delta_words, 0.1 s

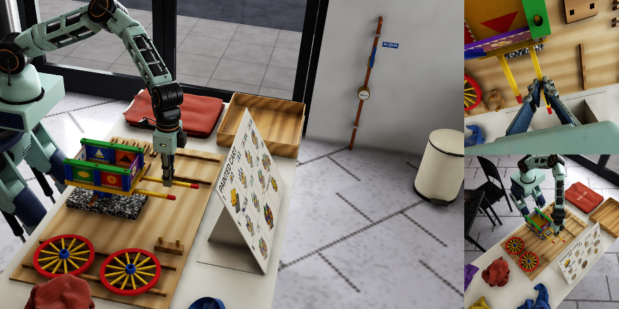R -124 960 1240, 1 100 0, 19 0 98, 8. Base. Camera 1070, 4 57 82, 100 -7 0

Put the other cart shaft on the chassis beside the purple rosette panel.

R left 12 down 1 away 2 tipleft 1 close 8 B500500500
